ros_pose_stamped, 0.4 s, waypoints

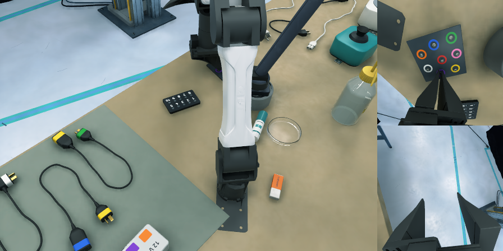R 311 -309 971, 64 9 -77, 59 -71 40, 75. L 100 -107 870, -1 -1 -100, -21 98 -1, 5. Camera 144 652 1506, 4 -63 -78, -100 -9 2
right_pose: {position: {x: 0.3109, y: -0.3086, z: 0.9711}, orientation: {x: 0.862, y: 0.373, z: 0.330, w: 0.089}}
right_gripper: {position: 0.0750}
left_pose: {position: {x: 0.0998, y: -0.1066, z: 0.8701}, orientation: {x: 0.105, y: -0.994, z: 0.005, w: 0.005}}
left_gripper: {position: 0.0048}

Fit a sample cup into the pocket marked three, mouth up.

left_pose: {position: {x: 0.0997, y: -0.1061, z: 0.8701}, orientation: {x: 0.105, y: -0.994, z: 0.004, w: 0.005}}
left_gripper: {position: 0.0034}
